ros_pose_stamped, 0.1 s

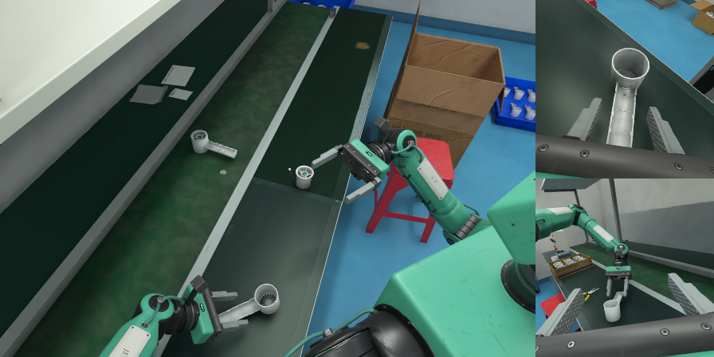R 445 30 258, -15 99 -6, 99 15 5, 110. L 343 321 45, -4 -82 -58, -100 4 0, 60. Camera 18 416 878, 59 -30 -75, -43 -90 2
right_pose: {position: {x: 0.4451, y: 0.0300, z: 0.2583}, orientation: {x: -0.462, y: -0.564, z: -0.460, w: 0.508}}
right_gripper: {position: 0.1100}
left_pose: {position: {x: 0.3429, y: 0.3206, z: 0.0451}, orientation: {x: 0.615, y: -0.640, z: 0.317, w: 0.333}}
left_gripper: {position: 0.0597}

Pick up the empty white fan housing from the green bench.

right_pose: {position: {x: 0.4449, y: 0.0299, z: 0.2584}, orientation: {x: -0.461, y: -0.564, z: -0.460, w: 0.508}}
left_pose: {position: {x: 0.3433, y: 0.3123, z: 0.0274}, orientation: {x: 0.616, y: -0.640, z: 0.317, w: 0.331}}
